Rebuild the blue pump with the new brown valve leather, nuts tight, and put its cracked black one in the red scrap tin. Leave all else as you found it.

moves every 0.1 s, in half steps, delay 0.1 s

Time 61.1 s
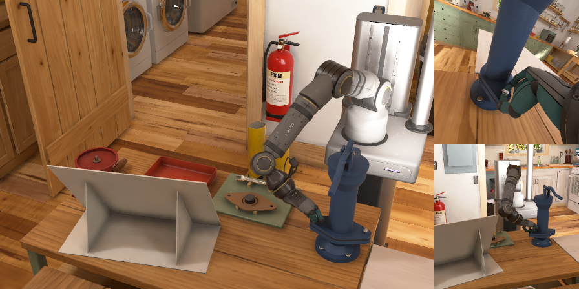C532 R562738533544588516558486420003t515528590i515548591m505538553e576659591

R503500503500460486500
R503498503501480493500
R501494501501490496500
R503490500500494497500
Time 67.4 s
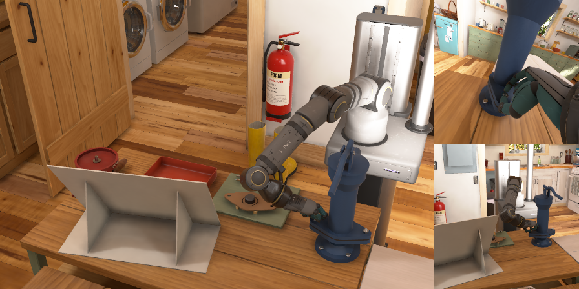C532 R563736534546584529575480437004t511526593i516547591m505537553e573675585

Rt502504498i499502500m500500502
Ri499505503m500499507
hold
hold
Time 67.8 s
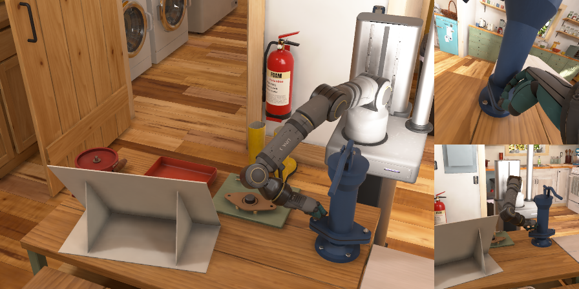C532 R563735534546584528575480437000t515532589i516547591m506537555e573675586

R499502501
Rm500500502
hold
Rm500500502
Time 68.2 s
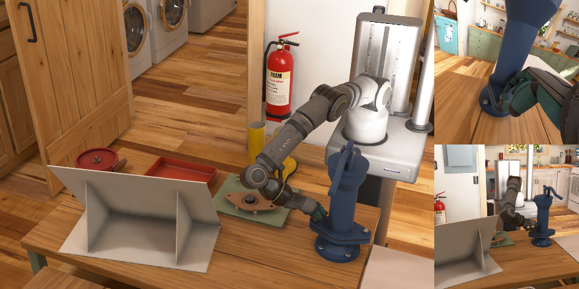C532 R563735534546584529575480437000t515531590i515548592m506536561e573675586

Rm500500502
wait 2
R499500501499528510500t500496500i499504499
R499502504500558520500t500493500i499507499
R497500506500588528500t500493501i499506500
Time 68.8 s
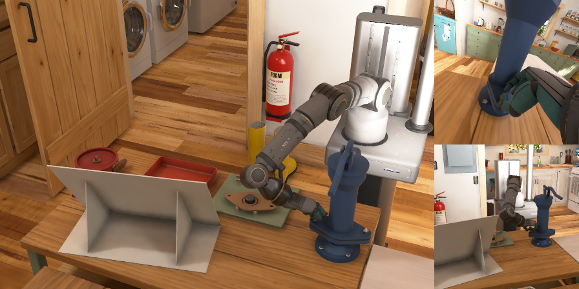C532 R563735534546586524569482430003t515528590i515551591m506536562e574669587

R497500509507612532500t500495501
R497500509510630530500t500497501
R497500511514642520500t500499500
R499502513513650507500
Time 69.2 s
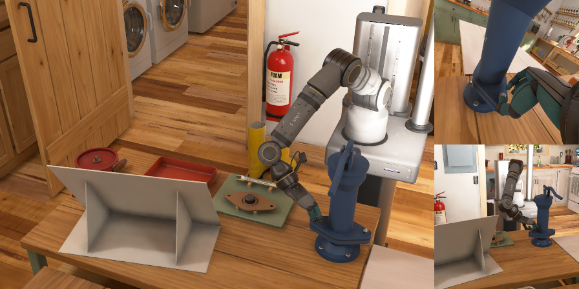C532 R562735533539592499517492402010t515523591i514555592m506536562e585646595

R499506516510652493500t500501500
R500512514505652483500
R503516514500646472500
R504520513494636466500e565478499
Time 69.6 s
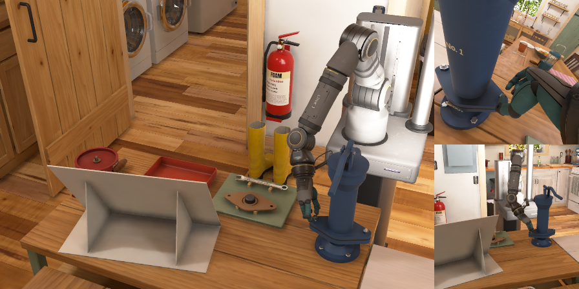C532 R561736533534591475449495414009t515524591i514555592m506536562e593637602

R504520513494602472500
R503520508496562482500t499500501i500498500
R500516503497536492500t499501502i501495500
R500514500497526494500
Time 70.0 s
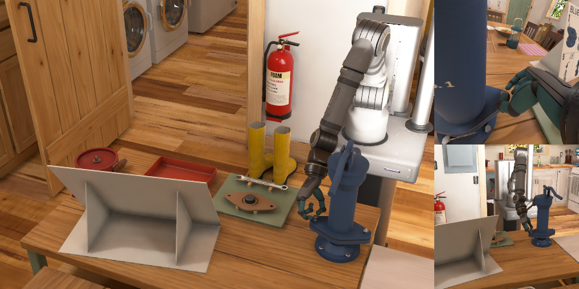C532 R562737534528585455413503451004t517529588i515554592m506536562e601634603

Ri501495500
Rt497500503i500499500
R497512494500500500500i500500499
R497512494501492501500
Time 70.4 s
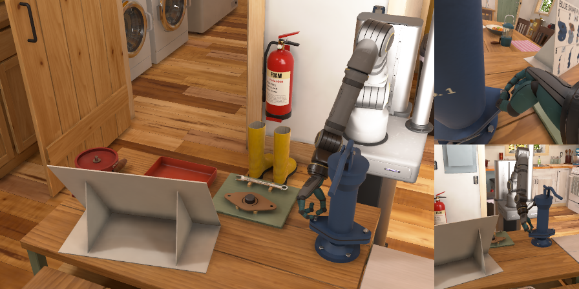C532 R562737534525584452409504460001t518530587i515551593m506536562e604634602

R496512493507462510500t497500503
R496512493513428518500t497498503
R494512492514398528500t497499502i500496498m500500499
R496512490513382532500t498502501i501492497m500500497e439524494
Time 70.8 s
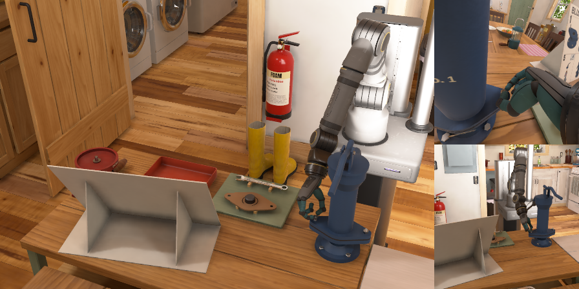C532 R562737534530587460418501442001t518530587i515552592m506536562e601634603

R497512492506374528500e442536477
R498514493503370520500m500500497
R500514497499366510500m500500497
R500514497499366504500t498501502i500498499
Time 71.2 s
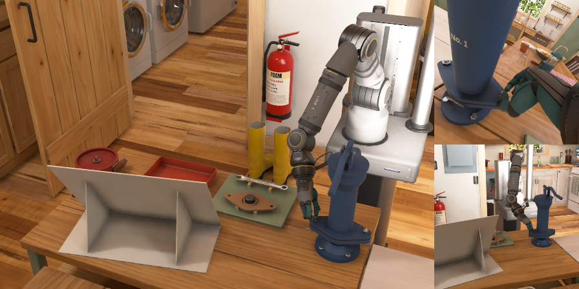C532 R562737534534593483469494405000t517530587i515548591m506536559e593638601

R501516499494366492500m500501498
R501516501493370482500t498501502i500498499
R501516501494376472500i501497499
R503516500495384468500t499502502
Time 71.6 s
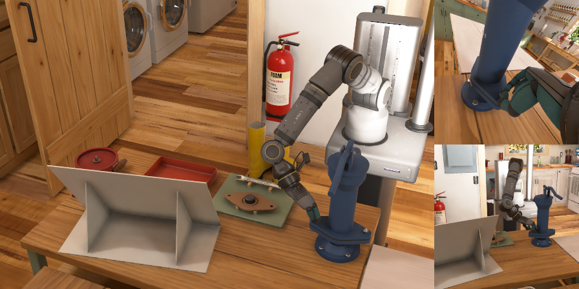C532 R562737533542591508542489410000t517532587i516548591m506537557e580655591

R504516501498404470500t498502501i501495498
R503516503501436479500t498503501m500500499
R503514506501464487500i501494497
R502510507501482493500t498502501i501494497m500500498
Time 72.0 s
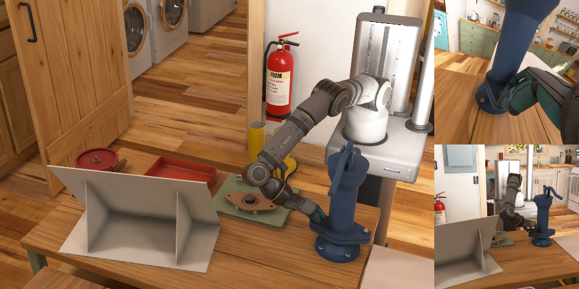C532 R563737533545585525572482433000t517535586i516546590m506537556e574671586

R502506507501488496500t498501502m500500498
R500500506t498499502i500495498m500500498
R500496506t498498502i500496498m500501498
R500490506t498497503i500497499
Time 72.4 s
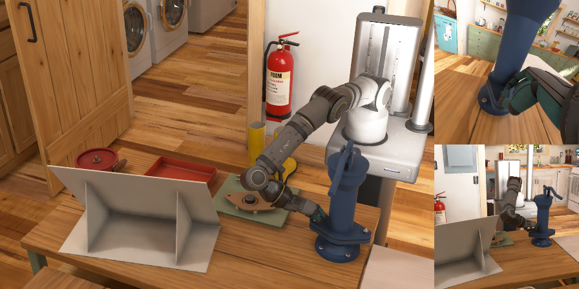C532 R563737533546585528575480437000t516536586i516547591m506537554e573676585

R499490507t499496503i500499499m500500501
Rt499497502i500498499m500499502
R499496504t500497502i500503501m500499506
hold
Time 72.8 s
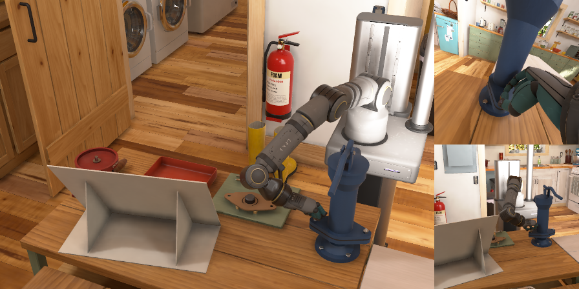C532 R563735534546584528575480437000t515533589i516545590m506537554e573675585

hold
Rm500500505
R500500500501506501500t499497500i499503500
R497500503500530508500t500493500i499507500
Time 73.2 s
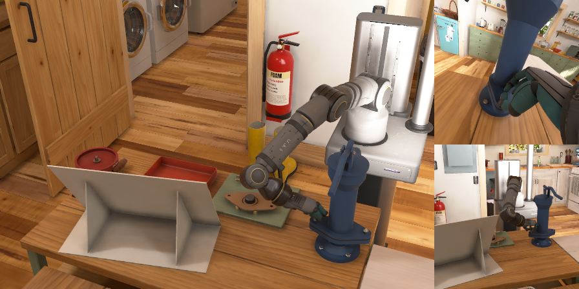C532 R563735534546584529576480437000t515531590i516548591m506537561e573675585

R497500506499558518500
R497502509502586527500t500495500
R497506509506604534500
R499510507510616530500e570366557
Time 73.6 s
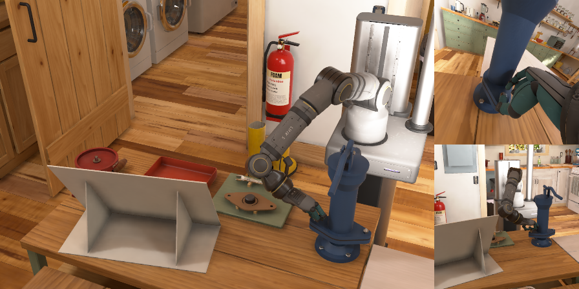C532 R562736534545588515556486418009t515525590i515555591m506537563e576663588

R499512507512622520500
R500514508509602511500t500505500i500495500
R500512508506566506500
R500510506504538501500i500495500
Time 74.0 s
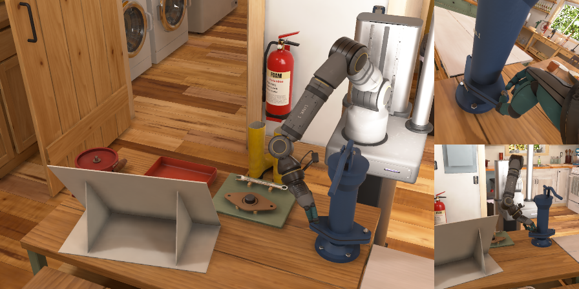C532 R562737534538592494501493400007t515526590i515553592m506537563e586645596

R499508501503526500500t500498500i500498500
R500504500503522500500t500500499i501497498m500500499
R500502500503518500500t500505497i501493496m500500497
R500500500500512500500t501508496i502491495
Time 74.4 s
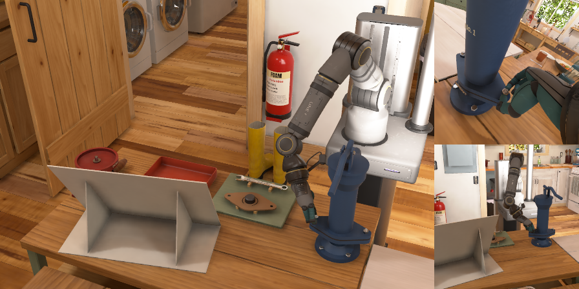C532 R562738534536593490485495401004t514527590i515550591m506537562e589641599

R499500501500510500500m500500497
R499500501500528500500t502508497i502491496m500500497
R499500504500560497500
R500500506501590490500t501509497m500500497
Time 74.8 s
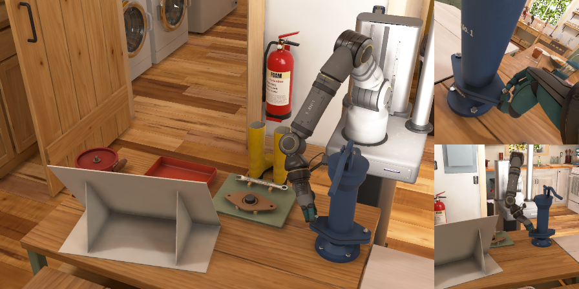C532 R562739534535593487477495403002t515528589i516548591m506537558e590641599

R500500508500608480500
R502502507494614472500t501509496m500500497
R502502507488616469500
R503502506487596473500
